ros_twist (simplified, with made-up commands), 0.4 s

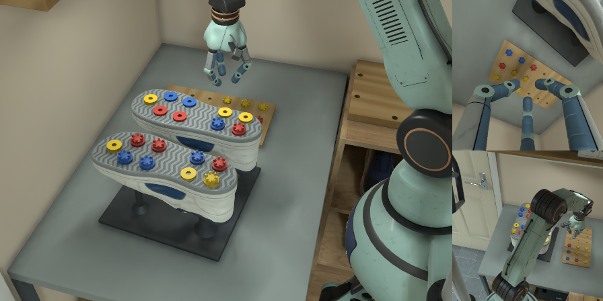R 439 -235 178, -1 1 -100, 100 6 -1, 30, tips 0 -23 147, 20 11 147, -20 12 147. Base. Camera 144 714 895, 21 -69 -70, -95 -30 1

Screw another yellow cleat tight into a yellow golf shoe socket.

twist: {linear: {x: 0.044, y: -0.183, z: -0.207}, angular: {x: 0.01, y: 0.00, z: 1.54}}
gripper: {position: 0.031}
thumb: {thumb_x: 0.000, thumb_y: 0.000, thumb_z: 0.000}
index: {index_x: 0.000, index_y: 0.000, index_z: 0.000}
middle: {middle_x: 0.000, middle_y: 0.000, middle_z: 0.000}
cmd_vel: {linear: {x: 0.000, y: 0.000}, angular: {z: 0.000}}
